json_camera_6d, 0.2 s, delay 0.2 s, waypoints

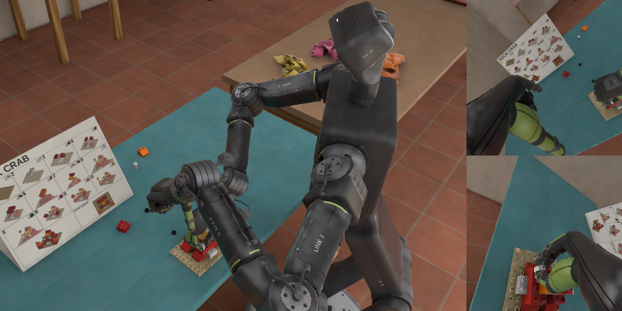R -91 261 1370, -5 76 65, -87 28 -40, 6, tips 15 35 124, 25 55 125, 6 57 125, -10 43 56, -22 42 51. L -142 138 1102, -3 76 65, 76 44 -48, 72, tips 15 12 123, 15 -105 124, 6 -44 74, -10 -40 66, -22 -40 59. Base. Camera 1164, 4 -76 -65
{"right": {"position": [-0.091, 0.261, 1.370], "rotation": [0.485, 0.584, -0.651, -0.873, 0.283, -0.397], "gripper": 0.006, "thumb": [0.015, 0.035, 0.124], "index": [0.025, 0.055, 0.125], "middle": [0.006, 0.057, 0.125], "ring": [-0.010, 0.043, 0.056], "little": [-0.022, 0.042, 0.051]}, "left": {"position": [-0.142, 0.138, 1.102], "rotation": [0.649, -0.483, 0.588, 0.760, 0.444, -0.475], "gripper": 0.072, "thumb": [0.015, 0.012, 0.123], "index": [0.015, -0.105, 0.124], "middle": [0.006, -0.044, 0.074], "ring": [-0.010, -0.040, 0.066], "little": [-0.022, -0.040, 0.059]}, "base": [0.000, 0.000, 0.000]}

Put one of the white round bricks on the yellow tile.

{"right": {"position": [-0.091, 0.265, 1.375], "rotation": [0.485, 0.584, -0.651, -0.873, 0.283, -0.397], "gripper": 0.000, "thumb": [0.015, 0.050, 0.118], "index": [0.022, 0.048, 0.123], "middle": [0.006, 0.050, 0.122], "ring": [-0.010, 0.043, 0.056], "little": [-0.021, 0.041, 0.052]}, "left": {"position": [-0.142, 0.138, 1.102], "rotation": [0.649, -0.482, 0.588, 0.760, 0.443, -0.475], "gripper": 0.071, "thumb": [0.015, 0.012, 0.123], "index": [0.015, -0.105, 0.124], "middle": [0.006, -0.044, 0.074], "ring": [-0.010, -0.040, 0.066], "little": [-0.021, -0.040, 0.059]}, "base": [0.000, 0.001, 0.000]}
